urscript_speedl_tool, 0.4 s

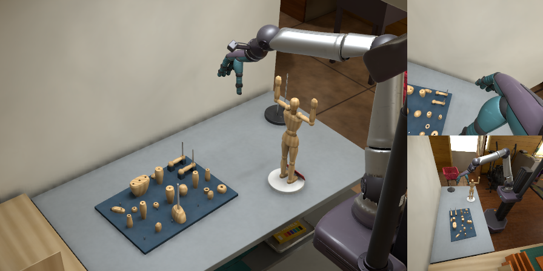R 87 1093 1700, -20 97 -10, -45 0 89, 96, tips 15 -12 123, 21 106 124, 4 106 125, -13 107 122, -28 104 102. Base. Camera 1517, 0 61 79, 100 0 0

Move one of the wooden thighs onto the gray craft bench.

speedl(in_tool([0.127, 0.062, 0.180, -0.03, 0.15, 0.14]), a=5)
rq_move(0)
set_thumb([0.000, 0.000, 0.000])
set_index([0.000, 0.000, 0.000])
set_middle([0.000, 0.000, 0.000])
set_ring([0.000, 0.000, 0.000])
set_little([0.000, 0.000, 0.000])
set_base([0.000, 0.000, 0.000])
